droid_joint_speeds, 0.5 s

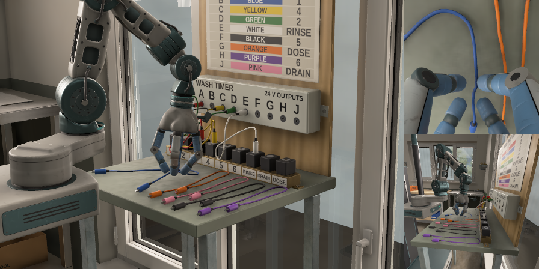R joints -22 45 6 135 6 48 107, 415 -49 39, -17 0 -98, -68 -72 12, 27, tips 0 -23 157, 24 0 157, 0 23 157, -23 0 158. Torso joints 576. Base. Camera -643 -1367 523, 64 73 -23, 75 -66 -2

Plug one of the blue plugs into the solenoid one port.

[-0.15, 0.10, -0.15, -0.03, -0.15, 0.38, 0.44, 0.83, 0.000, 0.000, 0.000, 0.000, 0.000, 0.000, 0.000, 0.000, 0.000, 0.000, 0.000, 0.000, 0.000, 0.000, 0.000, 0.000]
